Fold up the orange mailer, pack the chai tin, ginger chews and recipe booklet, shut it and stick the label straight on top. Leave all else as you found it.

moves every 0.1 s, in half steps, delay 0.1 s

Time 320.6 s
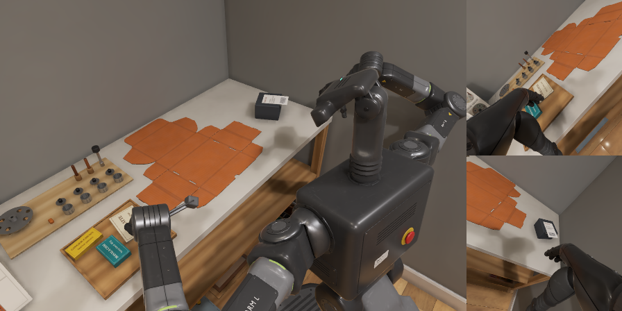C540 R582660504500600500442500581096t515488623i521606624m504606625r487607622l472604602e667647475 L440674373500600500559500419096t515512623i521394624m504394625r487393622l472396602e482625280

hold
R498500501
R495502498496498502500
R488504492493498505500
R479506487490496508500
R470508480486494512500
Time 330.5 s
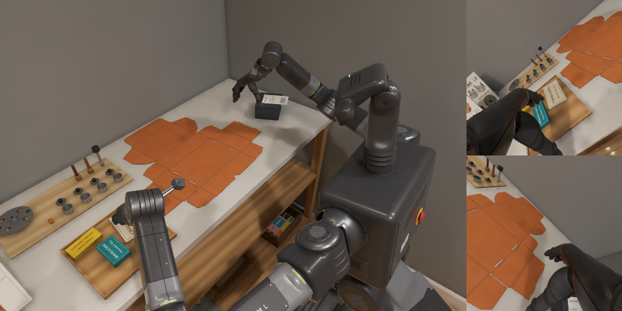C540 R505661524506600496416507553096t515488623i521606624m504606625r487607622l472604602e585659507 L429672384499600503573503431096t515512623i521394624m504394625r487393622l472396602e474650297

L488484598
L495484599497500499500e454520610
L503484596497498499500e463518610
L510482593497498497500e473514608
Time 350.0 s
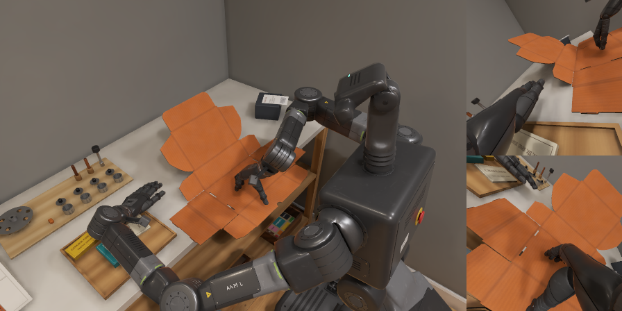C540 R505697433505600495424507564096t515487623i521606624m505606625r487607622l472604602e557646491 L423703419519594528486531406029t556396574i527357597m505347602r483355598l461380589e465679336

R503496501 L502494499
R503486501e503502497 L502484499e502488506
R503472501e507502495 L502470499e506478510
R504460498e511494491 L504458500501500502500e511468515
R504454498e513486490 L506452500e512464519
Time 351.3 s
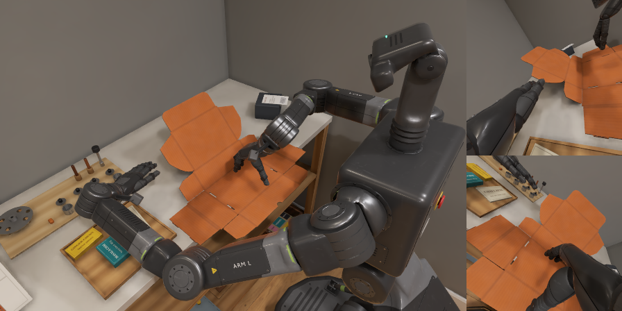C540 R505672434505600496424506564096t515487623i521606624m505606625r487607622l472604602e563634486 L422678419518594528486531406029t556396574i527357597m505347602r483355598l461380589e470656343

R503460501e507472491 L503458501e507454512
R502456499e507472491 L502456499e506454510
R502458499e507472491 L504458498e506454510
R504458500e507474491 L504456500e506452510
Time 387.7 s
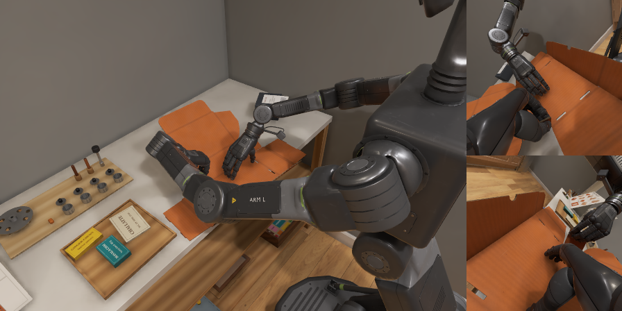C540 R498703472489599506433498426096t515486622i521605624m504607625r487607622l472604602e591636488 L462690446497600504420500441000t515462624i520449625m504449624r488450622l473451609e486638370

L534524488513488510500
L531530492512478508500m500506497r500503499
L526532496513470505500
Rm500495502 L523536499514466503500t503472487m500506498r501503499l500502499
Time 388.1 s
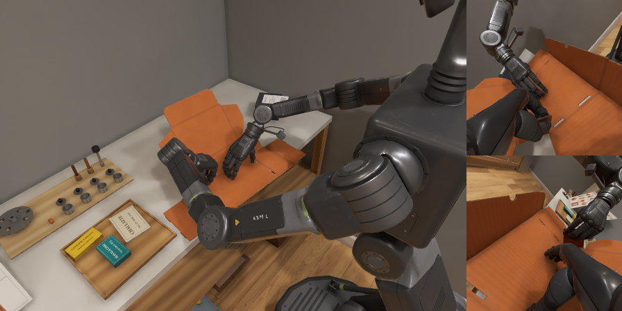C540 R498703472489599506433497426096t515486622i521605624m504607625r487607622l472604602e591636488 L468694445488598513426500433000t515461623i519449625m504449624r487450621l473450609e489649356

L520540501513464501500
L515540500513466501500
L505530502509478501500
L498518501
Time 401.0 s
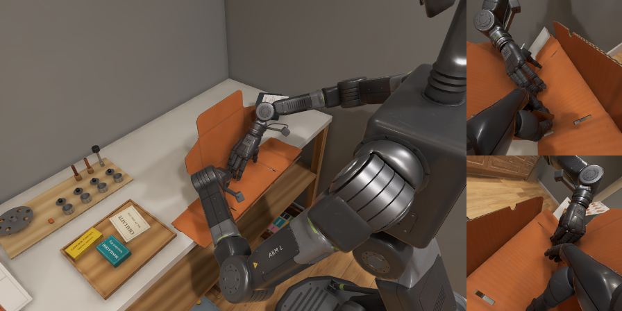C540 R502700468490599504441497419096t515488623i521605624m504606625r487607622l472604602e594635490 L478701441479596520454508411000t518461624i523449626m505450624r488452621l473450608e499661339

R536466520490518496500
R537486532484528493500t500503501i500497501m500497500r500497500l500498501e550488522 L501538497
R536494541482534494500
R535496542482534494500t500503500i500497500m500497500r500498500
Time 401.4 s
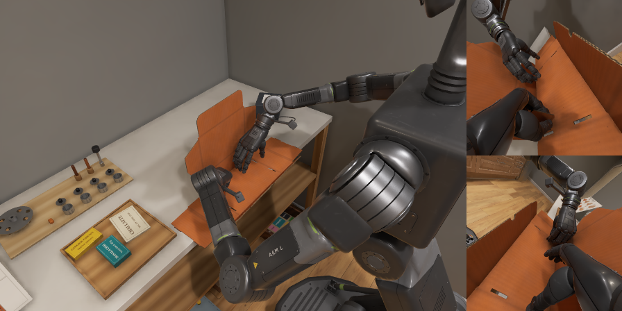C540 R510694473492600497429493430096t515491624i521603625m504603625r488604622l472602603e605632495 L478701441479596520454508411000t518461624i523450626m505451624r488452621l473450608e499661339

R534498540482534492500t500504501i500497501m500499500r500498500l500498501
R535496542484534492500t500510502i499494501m500497500r500496500l500497502
R535496542484534493500t499502500i500499500m500499500r500497500l500499500
R535498542482534494500t500508501i500496500m500497500r500497500l500497501
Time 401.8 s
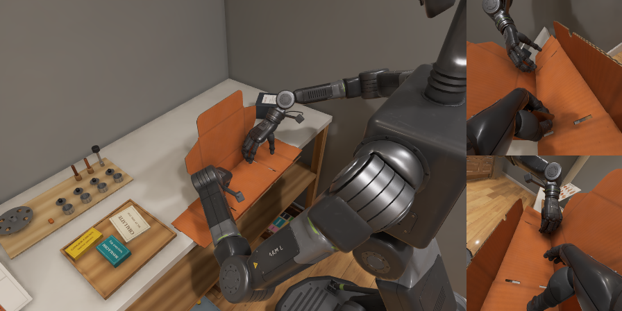C540 R518692480495599487414489451086t516498626i521597626m504601625r488600622l472600605e616631497 L478701441479596520454508411000t518461624i523450626m505451624r488452621l473450608e499661339

R535498542482534494500t500497499i500501499l500499501
R534498545484534493500t500503500i500498500m500497500r500497500l500499501
R531496548486534493500t500515500i500492501m500495500
R527498549485534491500t500501499i500497500r500496500l500497501
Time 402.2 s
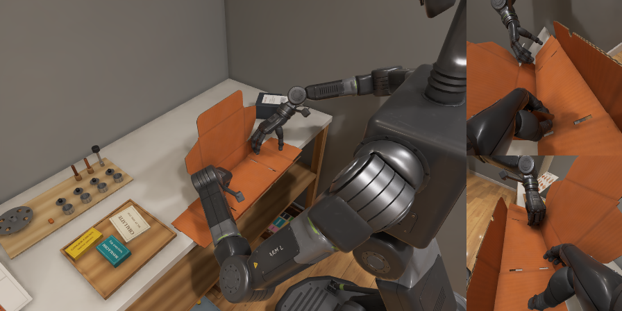C540 R526691489494597477404488475081t515500625i521596626m504598625r488597622l472597606e626630498 L478701441479596520454508411000t518462624i523450626m505451624r488452621l473450608e499661339

R524498553485534491500t500502500i500497500e528480506
R525500555487536490500t500509500i500493500m500494500r500496500l500499500
R523500555490536491500t500498499i500502499m500499500r500498500
R518500555488534492500t500504499i500499500m500498500r500498500
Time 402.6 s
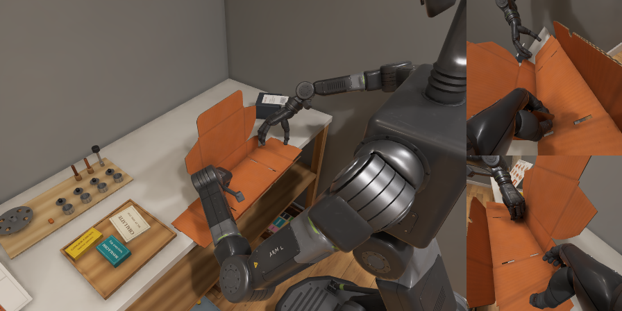C540 R532691499493595469400494502064t515510626i521588626m504591625r488593622l473590609e632626499 L478701441479596520454508411000t518462624i523450625m505451624r488452621l473450608e499661339

R495500561487526495500t500493499i500503499l499503499
R466502564487520499500l499503499
R436502539489510500500i500501500
R425502503491502499500
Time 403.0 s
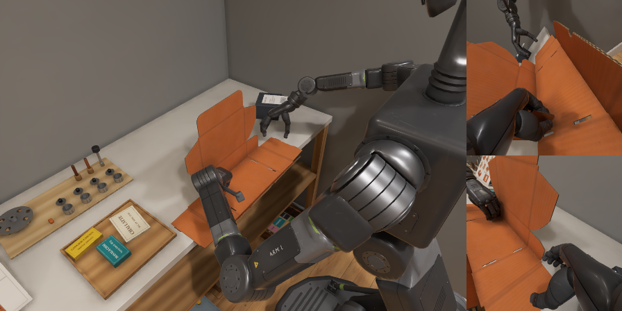C540 R531691510490592462402497519070t515505624i521590625m504591625r488592622l473591609e629627499 L478701441479596520454508411000t518462624i523450625m505451624r488452621l473450608e499661339

R450498462t500499500
R491498437503498497500e516486507
R523500425511502495500
R532500426518504497500
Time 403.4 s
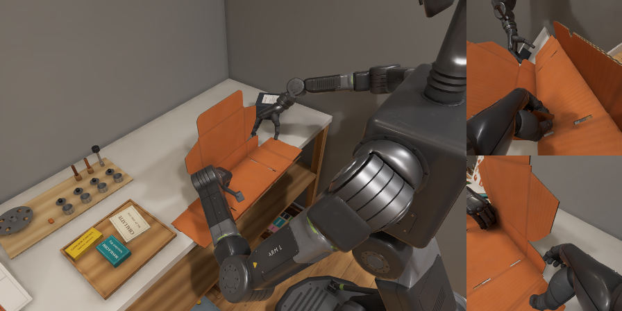C540 R523690502491592461402499520073t515503624i521591626m504591625r488592622l473591608e625626499 L478701441479596520454508411000t518462624i523450625m505451624r488452621l473450608e499661339

R523502430522506500500e538472508
R506504430521506504500i501498500e521486504
R490506433522510506500e508514494
R476506436523516503500i501497500e494548481
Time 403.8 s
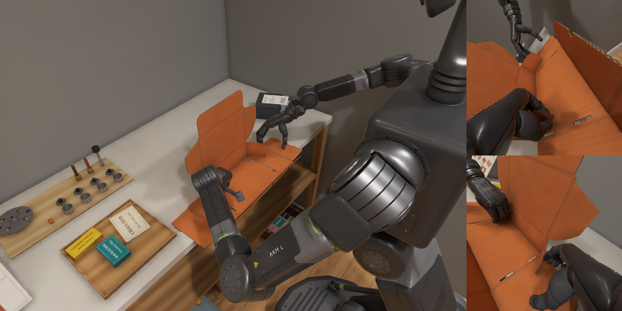C540 R527691488488596476403494524073t515503624i521592625m504591625r488592622l473591608e630624500 L478701441479596520454508411000t518462624i523450625m505451624r488452621l473450608e499661339

R462504444522522506500e479564474
R450508453517526510500
R445514460514528514500
R444514473511530515500i500501500
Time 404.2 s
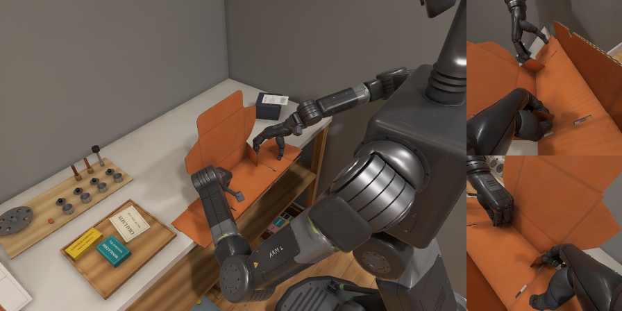C540 R520692477480598493409484538072t515503624i521589625m504591625r488592622l473591608e625638493 L478701441479596520454508411000t518462624i523450625m505451624r488452621l473450608e499661340

R445514482509530516500
R449514491509532516500
R456512494508530514500i500501500m500501500
R473508498506518508500
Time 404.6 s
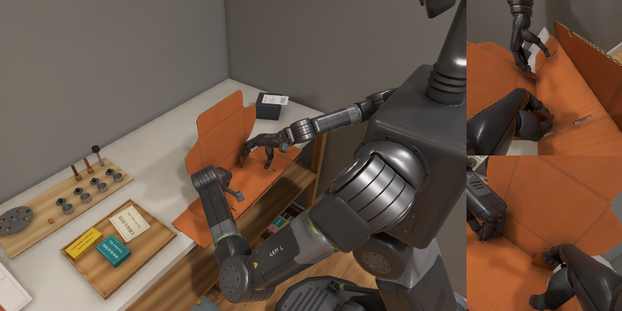C540 R509694473468595505422471555072t515503624i521590625m504590625r488592622l473591608e617652483 L478701441479596520454508411000t518462624i523450625m505451624r488452621l473450608e499661340

R493504503503504501500
R515498509497486493500m500502500
R532494515492472486500
R546490522491468482500m500502500
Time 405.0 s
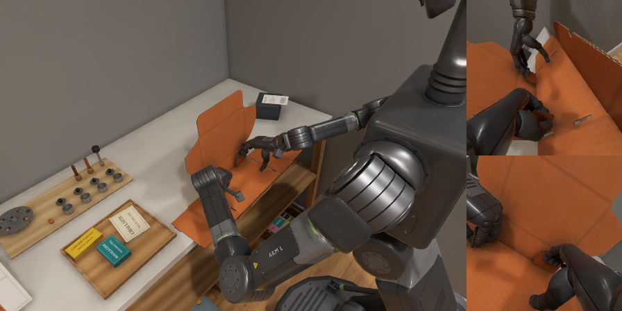C540 R509694473469595504421471554072t515503624i521591625m504590625r488592622l473591608e619648486 L478701441479596520454508411000t518462624i523450626m505451624r488452621l473450608e499661340

R553488528490468480500e543422556
R555486538487466479500
R556484551485468480500t500503500i500497500m500497500r500497500l500499500
R552484559491478478500t500509500i500496500m500498500
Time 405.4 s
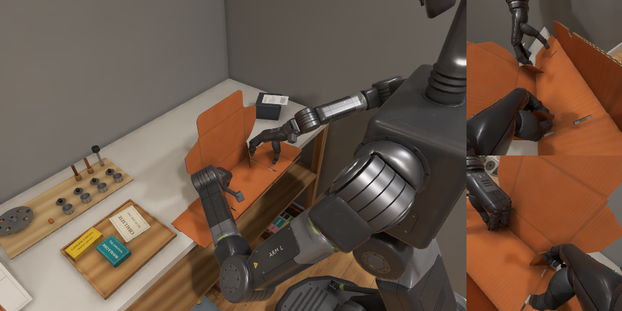C540 R521692478482598491407486535073t515503624i521590625m504592625r488591622l473591608e628632497 L478701441479596520454508411000t518462624i523450625m505451624r488452621l473450608e499661340

R550488564496486474500t501518500i500491500m500495500r500495500l500497501
R547492563499488470500t500501500i500498500m500498500r500498500l499500500
R547494556501492471500t500503500i500497500m500497500r500495500l499498499
R543496536501504476500t500511498i500492499m500494499
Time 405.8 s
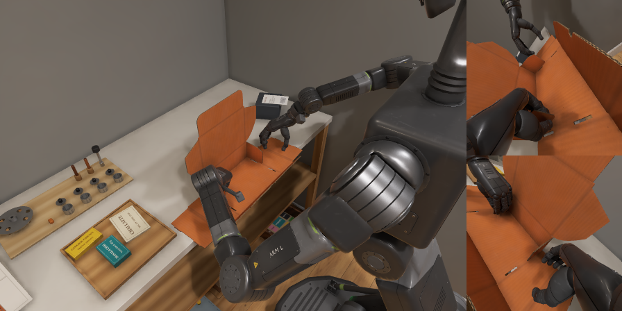C540 R533689491501599488403505525057t515513625i521584625m504587625r488587622l473586610e631621501 L478701441479596520454508411000t518462624i523450625m505451624r488452621l473450608e499661339

R540500514503516481500t500502500i500495500m500495500r500495500
R537502496505526487500m500495500r500496500l500498500
R531502487507530491500
R517502489504520494500m500498500l500498500
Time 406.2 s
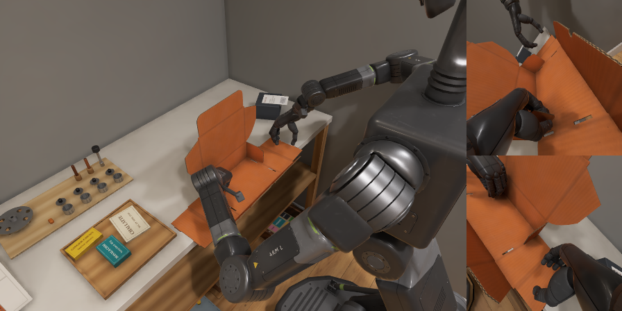C540 R543689493512599489409515538049t515516624i521579625m504581625r488581622l473583609e635620501 L478701441479596520454508411000t518462624i523450625m505451624r488452621l473450608e499661339

R503500497e501494502
hold
hold
R517504489500514496500t500502500i500498500m500497500r500497500l500497500
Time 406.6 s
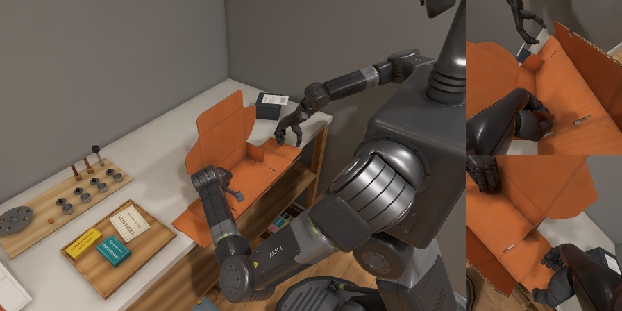C540 R544689492513599490411516543050t515515625i521579625m504580625r488580622l473582609e635619501 L478701441479596520454508411000t518462624i523450625m505451624r488452621l473450608e499661340

R541506472503526492500t500507499i500496500m500499500
R563504453501520493500t500502500i500498500m500499500r500498500l500498500
R574502439500508494500t500506499i500496499m500498500
R576502432498502494500t500498500i500501500m500499500
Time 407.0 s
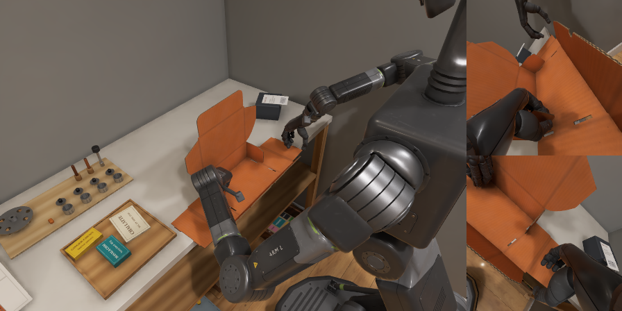C540 R555690484515598490418518554044t515518624i521576625m504578625r488578622l472579609e642619499 L478701441479596520454508411000t518462624i523450625m505451624r488452621l473450608e499661340

R560502430
R514502434499504498500e488514498
R465502445499508498500t500496500i500502500m500502500r500502500l500502500
R437502478503520501500
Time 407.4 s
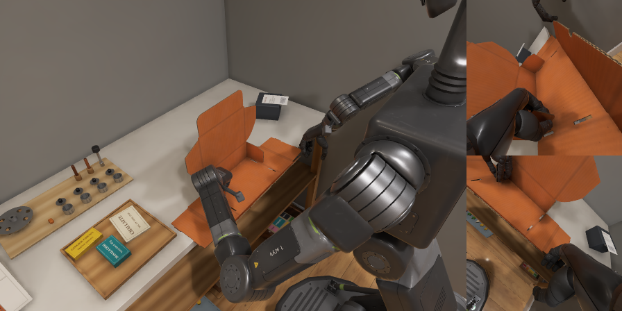C540 R563690470516598489420519556045t515517624i521577625m504577625r488578622l472580609e641622498 L478701441479596520455508411000t518462624i523450625m505451624r488452621l473450608e499661340

R435500510506530504500t500497500i500502500m500502500r500502500l500503500
R435502520504530505500t500497500i502511501m500505501r500502500l500503500
R437506520501526502500t500499500r500501500l500501500
R453512511499518498500t500496500i502518500m500507500r500504500l500503500
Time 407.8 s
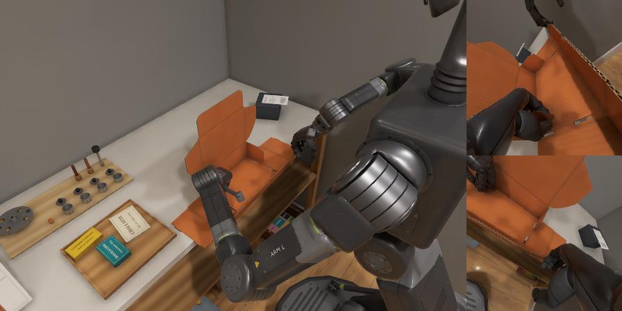C540 R552688471510599490432513573049t515513624i519576625m504580625r488581622l472583609e629629498 L478701441478596520454508411000t518462624i523450625m505451624r488452621l473450608e499661340

R469502508502510499500t500499500i502510499m500502500r500502500l500501500
R482498503503504501500t500494500i502512499m500505500r500506500l500505500
R485498500t500497500i502507500m500501500r500503500l500503500
R485500500503502503500t500493500i501509499m500505500r500506500l500506499
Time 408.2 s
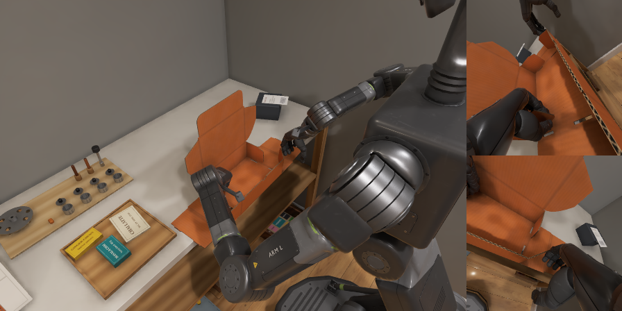C540 R546689472509599491438513577063t515510624i522591625m504585625r488585622l472588609e625631497 L478701441479596520454508411000t518462624i523450625m505451624r488452621l473450608e499661340

R480500498504504505500t500497500i501503500m500502500r500502500l500502500
R471500488504508505500t500494500i500505500m500506500r500505500l501503499
R463500483506512504500t500499500i500500501m500501500r500501500l501500500
R460500482506516504500i499498500e447520487
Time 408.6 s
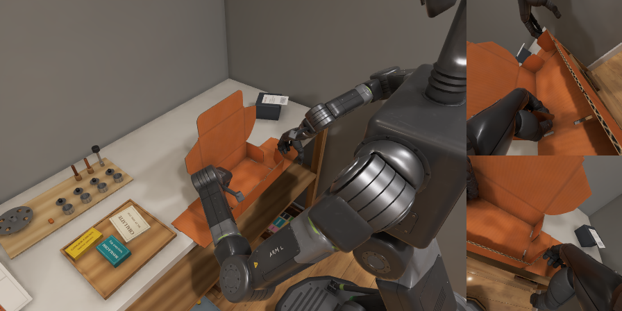C540 R541689470505600493441508580074t515504624i522596625m504590625r488590622l473591609e619634496 L478701441479596520454508411000t518462624i523450625m505451624r488452621l473450608e499661340

R464502487503516503500t500504500i499498500m500497500r500497500l499498500
R471502493503514501500i499495500m500497500r500497500
R478502494503510501500t500505500i500494500m500495500r500495500l500496500
R481502497
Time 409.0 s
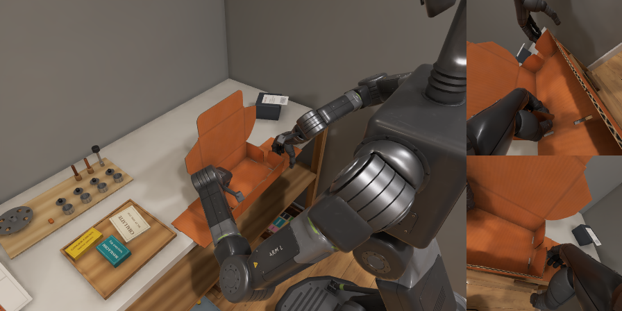C540 R535689468503600496450505586067t515507624i521591625m504587625r488587622l472588609e611637493 L478701441479596520454508411000t518462624i523450625m505451624r488452621l473450608e499661340

R483502496503502501500t500505500i500495500m500495500r500495500l500495500
R484502498503500501500t500504500i500494500m500496500r500496500l500497500
R484502498t500504500m500495500r500495500l500495500
R485504500501496502500t500504500i501495500m500496500r500496500
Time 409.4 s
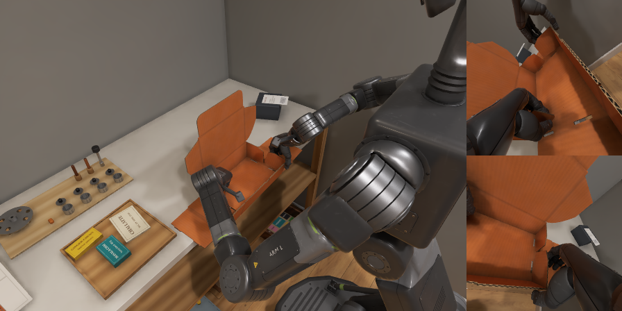C540 R532689466501600498451502587055t515512624i520583625m504581625r488581622l473583609e608638492 L478701441479596520454508411000t518462624i523450625m505451624r488452621l473450608e499661340

R487502499503496501500t500499500i501495500m500495500r500495500l500495500
R488502498503494501500i501495500
R486502497501492502500t502513499i500495500m500498499r500497500l500497500
R487502495500488500500t503530495i499490499m500495499
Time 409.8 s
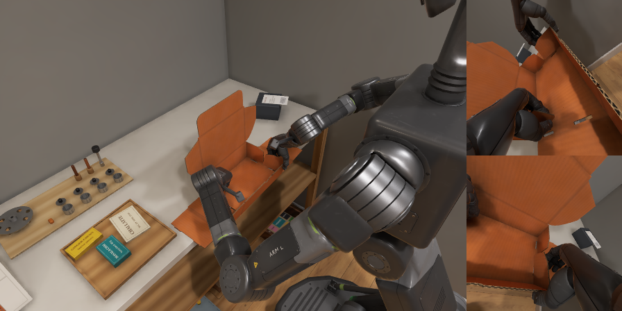C540 R530690466500600500448501585051t514511624i521578625m504576625r488576622l473578609e607639492 L478701441479596520454508411000t518462624i523450625m505451624r488452621l473450608e499661340

R489500494500486500500t505539489i499485497m500492497
R491500493500484500500t504529491i500485496m500494498
R491500493500482500500t503522492i500480495m500489498r500496500l500497500
R492498490500482500500t503514495i500483495m500490499r500490500l500491500
